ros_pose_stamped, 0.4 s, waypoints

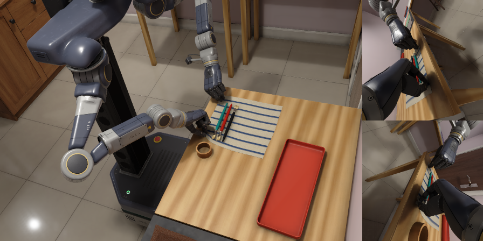R 383 -102 14, 47 -1 -88, 10 99 4, 0, tips 15 39 123, 17 54 123, 7 45 63, -10 43 56, -22 42 51. L 386 81 14, 47 -5 -88, -5 100 -8, 0, tips 13 -35 123, 18 -47 124, 6 -44 65, -10 -41 58, -21 -40 53. Base. Camera 781 -857 1027, -37 57 -73, 91 38 -16
right_pose: {position: {x: 0.3830, y: -0.1018, z: 0.0135}, orientation: {x: 0.054, y: 0.968, z: 0.007, w: 0.244}}
right_gripper: {position: 0.0000}
right_thumb: {thumb_x: 0.0146, thumb_y: 0.0391, thumb_z: 0.1226}
right_index: {index_x: 0.0167, index_y: 0.0537, index_z: 0.1235}
right_middle: {middle_x: 0.0065, middle_y: 0.0449, middle_z: 0.0629}
right_ring: {ring_x: -0.0103, ring_y: 0.0426, ring_z: 0.0560}
right_little: {little_x: -0.0217, little_y: 0.0420, little_z: 0.0512}
left_pose: {position: {x: 0.3865, y: 0.0810, z: 0.0140}, orientation: {x: -0.032, y: 0.969, z: -0.033, w: 0.241}}
left_gripper: {position: 0.0000}
left_thumb: {thumb_x: 0.0130, thumb_y: -0.0353, thumb_z: 0.1233}
left_index: {index_x: 0.0175, index_y: -0.0471, index_z: 0.1237}
left_middle: {middle_x: 0.0062, middle_y: -0.0442, middle_z: 0.0653}
left_ring: {ring_x: -0.0098, ring_y: -0.0408, ring_z: 0.0584}
left_little: {little_x: -0.0214, little_y: -0.0405, little_z: 0.0527}
base: {forward: 0.0000, left: 0.0000, turn_left: 0.000}

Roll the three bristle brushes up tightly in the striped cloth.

right_pose: {position: {x: 0.3831, y: -0.1020, z: 0.0112}, orientation: {x: 0.054, y: 0.971, z: 0.008, w: 0.234}}
right_thumb: {thumb_x: 0.0161, thumb_y: 0.0445, thumb_z: 0.1210}
right_index: {index_x: 0.0176, index_y: 0.0489, index_z: 0.1216}
right_middle: {middle_x: 0.0064, middle_y: 0.0437, middle_z: 0.0641}
right_ring: {ring_x: -0.0105, ring_y: 0.0429, ring_z: 0.0558}
right_little: {little_x: -0.0211, little_y: 0.0411, little_z: 0.0518}
left_pose: {position: {x: 0.3865, y: 0.0771, z: 0.0105}, orientation: {x: -0.033, y: 0.970, z: -0.033, w: 0.238}}
left_gripper: {position: 0.0006}
left_thumb: {thumb_x: 0.0147, thumb_y: -0.0350, thumb_z: 0.1234}
left_index: {index_x: 0.0163, index_y: -0.0508, index_z: 0.1248}
left_middle: {middle_x: 0.0062, middle_y: -0.0439, middle_z: 0.0702}
left_ring: {ring_x: -0.0102, ring_y: -0.0414, ring_z: 0.0618}
left_little: {little_x: -0.0215, little_y: -0.0397, little_z: 0.0562}
base: {forward: 0.0007, left: -0.0003, turn_left: 0.000}
